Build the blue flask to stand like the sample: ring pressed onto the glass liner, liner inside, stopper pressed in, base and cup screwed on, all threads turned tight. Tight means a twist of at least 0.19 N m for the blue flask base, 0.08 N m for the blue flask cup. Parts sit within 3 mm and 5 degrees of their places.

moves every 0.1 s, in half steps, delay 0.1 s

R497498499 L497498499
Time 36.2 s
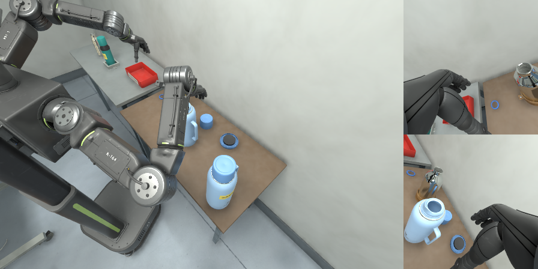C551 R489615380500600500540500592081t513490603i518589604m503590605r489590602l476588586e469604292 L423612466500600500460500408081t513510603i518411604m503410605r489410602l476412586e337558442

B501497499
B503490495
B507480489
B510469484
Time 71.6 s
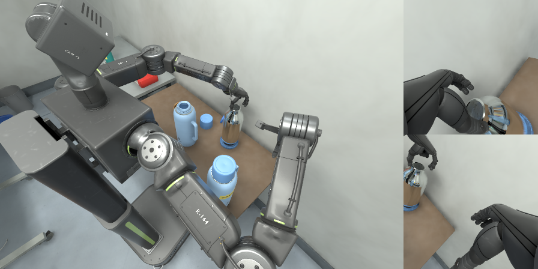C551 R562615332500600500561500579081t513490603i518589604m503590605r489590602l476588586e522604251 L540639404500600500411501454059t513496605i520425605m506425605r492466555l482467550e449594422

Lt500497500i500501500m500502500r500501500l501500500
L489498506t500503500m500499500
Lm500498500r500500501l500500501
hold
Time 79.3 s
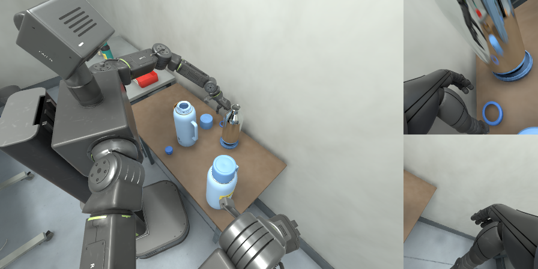C551 R537615268500600500592500538081t513490603i518589604m503590605r489590602l476588586e462604219 L532695442499600500409499541062t513498605i520424605m506423605r492466555l482467550e447615455

L505546502499512496500
L502512499
hold
hold
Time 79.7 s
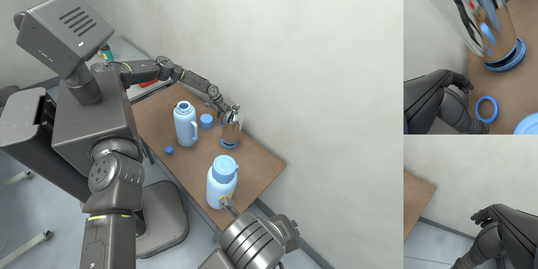C551 R537615268500600500592500538081t513490603i518589604m503590605r489590602l476588586e462604219 L532701442500600500411500546062t513498605i520424605m506423605r492466555l482467550e448621452

hold
hold
L499498498
L499498498
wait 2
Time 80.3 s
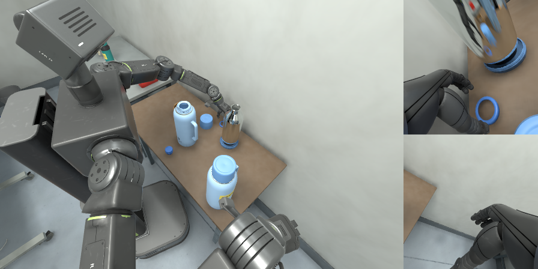C551 R537615268500600500592500538081t513490603i518589604m503590605r489590602l476588586e462604219 L533701442500600500411500546062t513498605i520424605m506423605r492466555l482467550e448621452

hold
L497520499
L497540499
L497556499
L497554499
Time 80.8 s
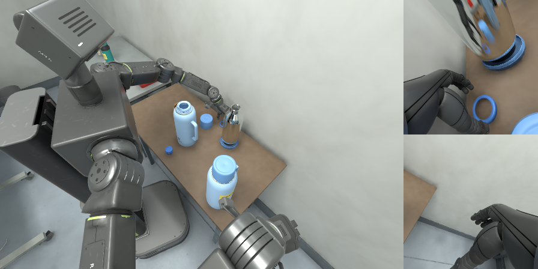C551 R537615268500600500592500538081t513490603i518589604m503590605r489590602l476588586e462604219 L533705442500600500411500546062t513498605i520424605m506423605r492466555l482467550e449623450

L497538499
hold
hold
Lt500498500i500502500m500503500
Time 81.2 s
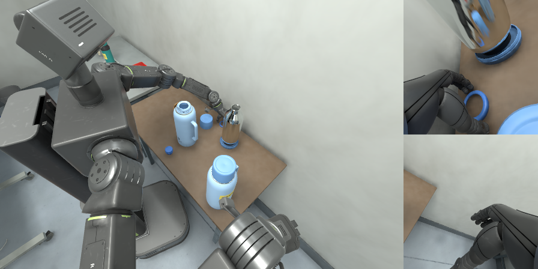C551 R537615268500600500592500538081t513490603i518589604m503590605r489590602l476588586e462604219 L533712442500600500411500546061t513498605i520424605m506423605r492466555l482467550e450629446

Lt500496500i500505500m500505500
Lt500496500m500505500
Lt500496500i500504500m500504500
Lt500498500i500501500m500501500
Lt500498500i500501500m500501500r500500499l500500499
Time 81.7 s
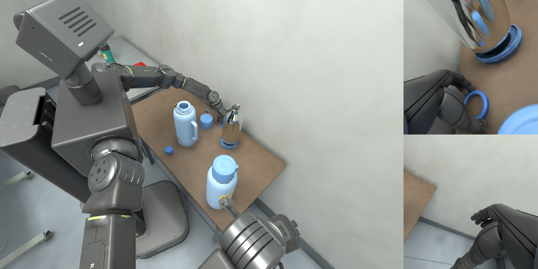C551 R537615268500600500592500538081t513490603i518589604m503590605r489590602l476588586e462604219 L533712442500600500411500546051t513492605i520429605m506429605r492466554l482467549e450629446

Lm500501500r500500498
Lt500498500i500501500l500500498
Lm500502500
L498498501i500501500
Lt500498500i500501500
Li500501500m500502500
Li500501500
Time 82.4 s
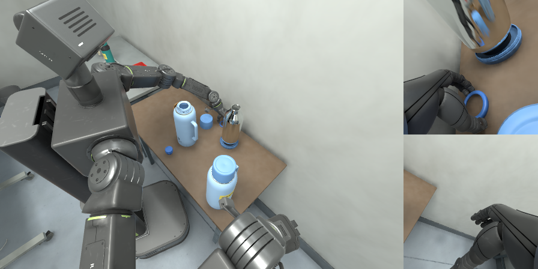C551 R537615268500600500592500538081t513490603i518589604m503590605r489590602l476588586e462604219 L533712442500600500411500546049t513492605i520430605m506430605r492466553l482467548e450629446

hold
Li500501500
Ll500500501
hold
Lr500500501
L498494501
L496470499
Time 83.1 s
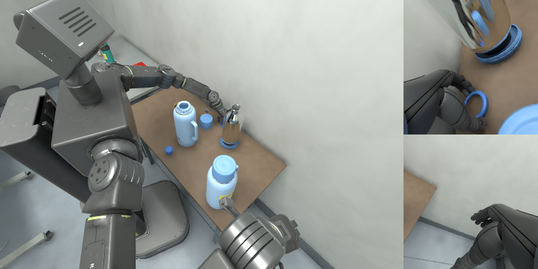C551 R537615268500600500592500538081t513490603i518589604m503590605r489590602l476588586e462604219 L533711442500600500411500546047t513491605i520431605m506431605r492466554l482467549e450629446

L494442500e490452533
L484408497
L472384493
L457372487
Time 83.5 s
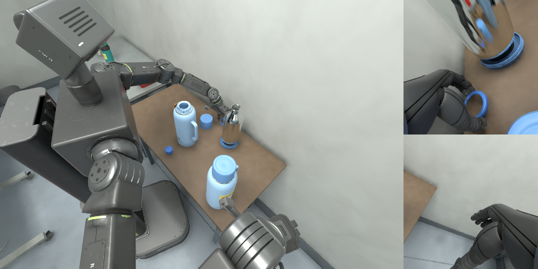C551 R537615268500600500592500538081t513490603i518589604m503590605r489590602l476588586e462603219 L532704442500600500411500546047t513491605i520431605m506431605r492466554l482467549e448622451

L449370482e449398554
L447372476
L449372469
L457372462
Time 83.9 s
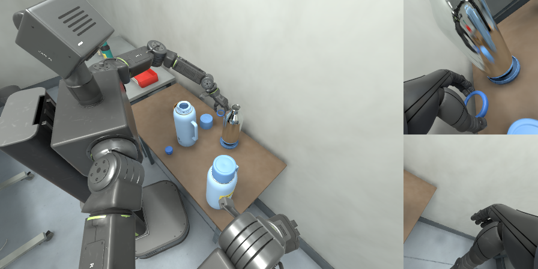C551 R537615268500600500592500538081t513490603i518589604m503590605r489590602l476588586e462603219 L525682439501600500411501546047t513491605i520431605m506431605r492466554l482467549e439605461

L464370458e463432515
L477370453e475432507
L488370447
L505374441
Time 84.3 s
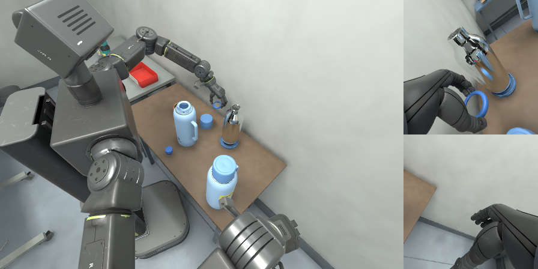C551 R537614268500600500592500538081t513490603i518589604m503590605r489590602l476588586e462603219 L519660432501600500411501546047t513491605i520431605m506431605r492466554l482467549e431592465

L520378436
L537388432
L553398428
L571416424e581456454
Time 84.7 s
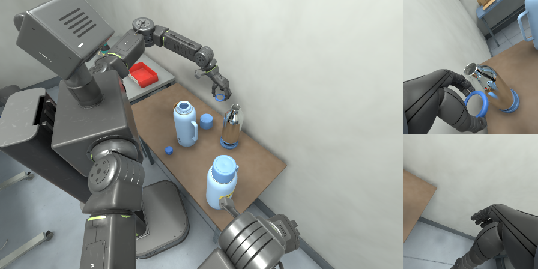C551 R537614268500600500592500538081t513490603i518589604m503590605r489590602l476588586e462604219 L522639422500600500411500546047t513491605i520431605m506431605r492466554l482467549e434583463

L582442425e591464445
L571488437
L552530456
L528538477
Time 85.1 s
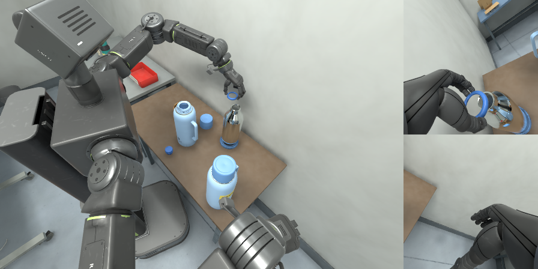C551 R537615268500600500592500538081t513490603i518589604m503590605r489590602l476588586e462603219 L535628409500600500411500546047t513491605i520431605m506431605r492466554l482467549e448576454

hold
L500508500
hold
hold
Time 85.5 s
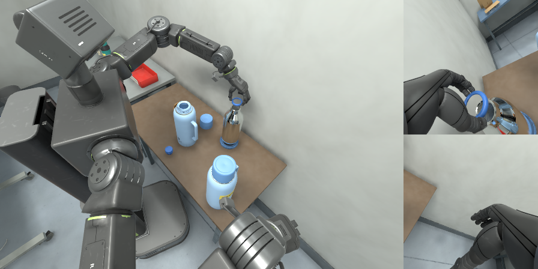C551 R537615268500600500592500538081t513490603i518589604m503590605r489590602l476588586e462603219 L539633406500600500411500546047t513491605i520431605m506431605r492466554l482467549e453579452

hold
hold
L497498503
L495498504
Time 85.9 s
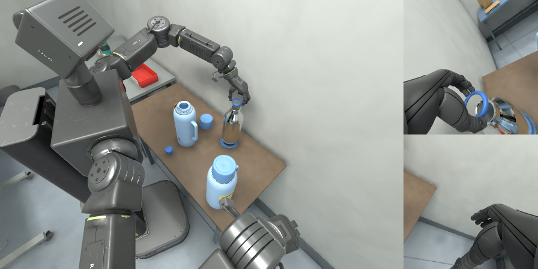C551 R537615268500600500592500538081t513490603i518589604m503590605r489590602l476588586e462603219 L539633406500600500411500546047t513491605i520431605m506431605r492466554l482467549e453579452

hold
hold
hold
L498516501
L498532501
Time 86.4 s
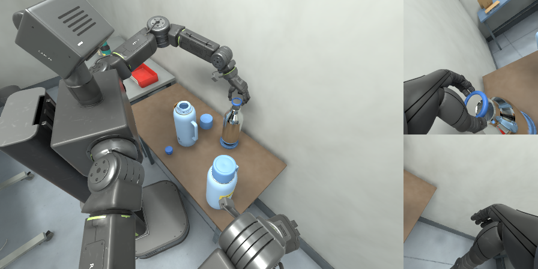C551 R537615268500600500592500538081t513490603i518589604m503590605r489590602l476588586e462603219 L538633406500600500411500546047t513491605i520431605m506431605r492466554l482467549e453579452

L499544503
L497540503
L496528501
hold
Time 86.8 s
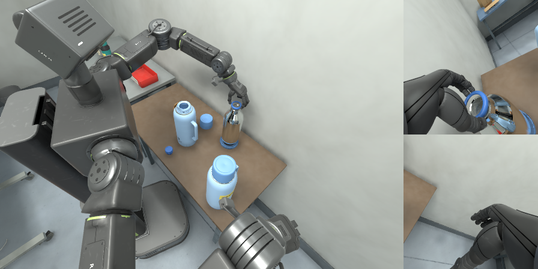C551 R537615268500600500592500538081t513490603i518589604m503590605r489590602l476588586e462603219 L539640406500600500411500546047t513491605i520431605m506431605r492466554l482467549e453582452

hold
hold
hold
L499500503
hold
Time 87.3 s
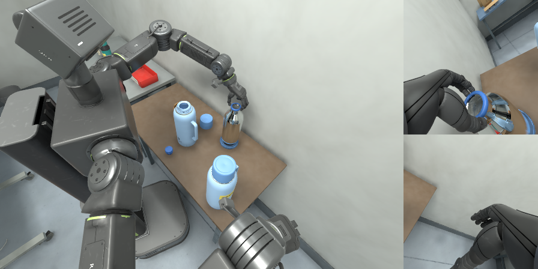C551 R537615268500600500592500538081t513490603i518589604m503590605r489590602l476588586e462603219 L538641406500600500411500546047t513491605i520431605m506431605r492466554l482467549e454583452

Lt500501500i500499500m500499500r500500501l500500501
L496500501t500503500i500496500m500497500
Lt500504500i500495500m500495500
Lt500504500i500496500
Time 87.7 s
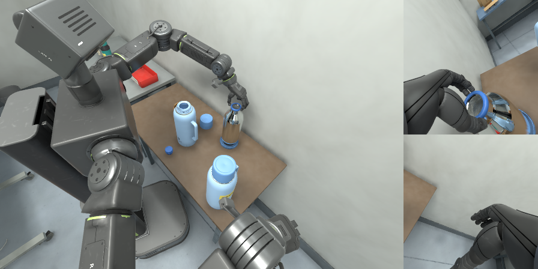C551 R537615268500600500592500538081t513490603i518589604m503590605r489590602l476588586e462603219 L539641406500600500411500546051t513492605i520429605m506429605r492466555l482467550e454583452

hold
L496496501i500499500
L498486501e499490498
L499476503e499488498
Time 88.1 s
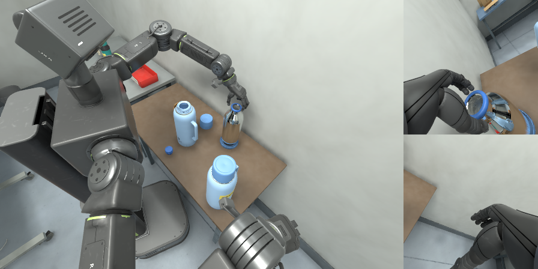C551 R537615268500600500592500538081t513490603i518589604m503590605r489590602l476588586e462603219 L538641406500600500411500546057t513496605i520426605m506426605r492466555l482467550e453582452

L499478503e501490497
Le501492497
hold
hold
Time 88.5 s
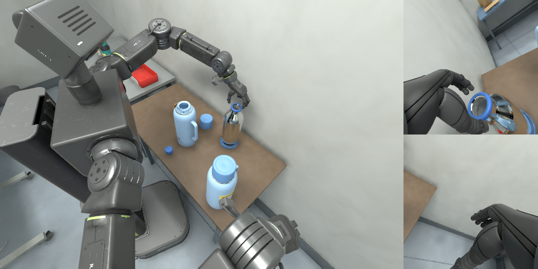C551 R537615268500600500592500538081t513490603i518589604m503590605r489590602l476588586e462603219 L539638407500600500411500546057t513496605i520426605m506426605r492466555l482467550e453580452

hold
L490504489t500503500i500497500m500497500
L481510477
L481524477
L486530486i500499500
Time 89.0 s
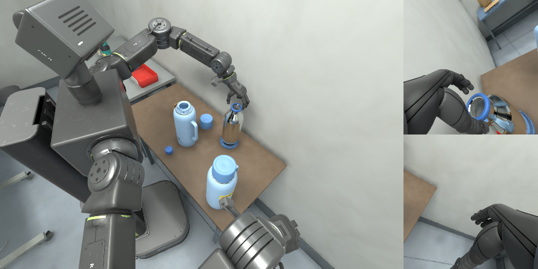C551 R537615268500600500592500538081t513490603i518589604m503590605r489590602l476588586e462603219 L538639405500600500411500546061t513498605i520424605m506424605r492466555l482467550e453580452

L492526496
L492514503
L493502505
L491498505
